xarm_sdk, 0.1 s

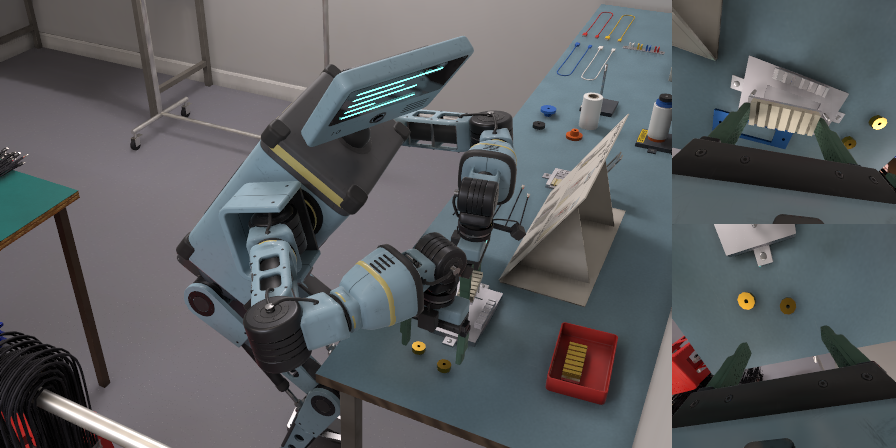R 433 -325 82, -1 0 -100, 99 -14 -1, 98. L 453 -103 77, 1 -1 -100, -1 -100 1, 87. Base. Camera 673 -1390 1091, -31 77 -56, 93 36 -2
right.set_servo_cartesian([433.0, -325.2, 81.8, -179.6, -0.1, 82.1])
right.set_gripper_position(759)
left.set_servo_cartesian([453.3, -102.7, 77.3, 179.5, -0.5, -0.5])
left.set_gripper_position(674)
base.move(0.0, 0.0, 0.0)

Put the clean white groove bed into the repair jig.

right.set_servo_cartesian([430.3, -326.7, 81.8, -179.3, -0.1, 83.1])
left.set_servo_cartesian([455.3, -114.2, 67.3, 179.4, -0.4, -5.5])
left.set_gripper_position(597)
base.move(-0.1, 0.2, 0.0)
